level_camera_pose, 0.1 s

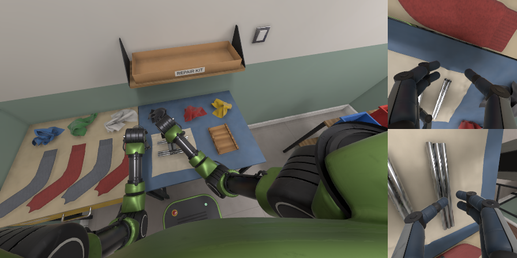R -121 778 333, 9 91 -39, 17 -40 -90, 15, tips 0 -16 145, 12 15 146, -12 16 147. L -291 762 373, -1 100 6, -43 -6 90, 46, tips 0 32 146, 12 -31 147, -12 -31 146. Base. Camera 1604, 0 85 52, 100 0 0
R470695333509591461517460410015t500500500i500500500m500500500 L427691343499600506457494590046t500500500i500500500m500500500 B500500500

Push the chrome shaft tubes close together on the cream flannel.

hold
